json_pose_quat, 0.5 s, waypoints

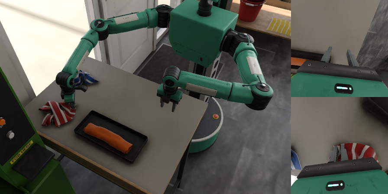R 768 -387 814, 0 -1 -100, 71 71 -1, 10. L 562 111 960, 0 -1 -100, -12 99 -1, 50. Base. Camera 1279 500 1941, -54 -39 -75, -59 81 0
{"right": {"position": [0.768, -0.387, 0.814], "rotation": [0.000, -0.382, -0.924, 0.004], "gripper": 0.010}, "left": {"position": [0.562, 0.111, 0.960], "rotation": [0.000, 0.062, -0.998, 0.007], "gripper": 0.050}, "base": [0.000, 0.000, 0.000]}

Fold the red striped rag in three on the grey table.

{"right": {"position": [0.759, -0.381, 0.846], "rotation": [-0.005, -0.377, -0.926, 0.003], "gripper": 0.005}, "left": {"position": [0.553, 0.117, 0.965], "rotation": [0.006, 0.164, -0.984, 0.068]}}
